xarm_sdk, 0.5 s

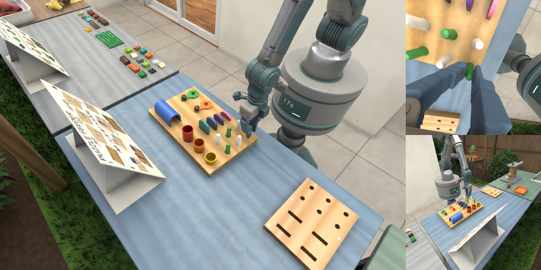R 441 -7 78, -5 2 -100, -100 -2 5, 15. Base. Camera 948 294 729, -42 -47 -78, -76 65 1
arm.set_servo_cartesian([441.0, -7.3, 78.0, 177.1, 0.9, -89.1])
arm.set_gripper_position(141)
base.move(0.0, 0.0, 0.0)

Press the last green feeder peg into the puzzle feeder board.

arm.set_servo_cartesian([441.2, -7.4, 61.7, 177.1, 1.0, -89.1])
arm.set_gripper_position(83)
base.move(-0.2, 0.0, 0.0)
